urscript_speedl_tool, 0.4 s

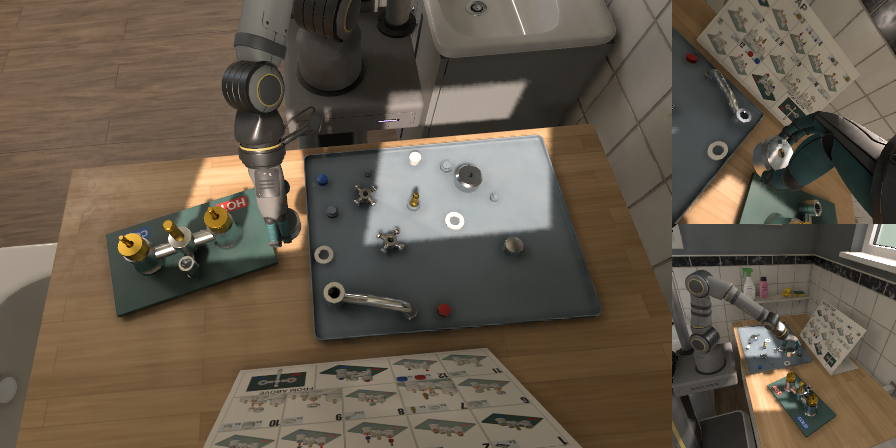R -105 617 287, 1 100 0, 3 0 -100, 44, tips 13 12 104, 21 69 105, 5 69 105. Base. Camera 1600, -3 91 41, 100 3 0

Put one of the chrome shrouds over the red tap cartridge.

speedl(in_tool([-0.212, -0.054, -0.052, -0.01, -0.01, 0.68]), a=5)
rq_move(162)
set_thumb([0.000, 0.000, 0.000])
set_index([0.000, 0.000, 0.000])
set_middle([0.000, 0.000, 0.000])
set_base([0.000, 0.000, 0.000])
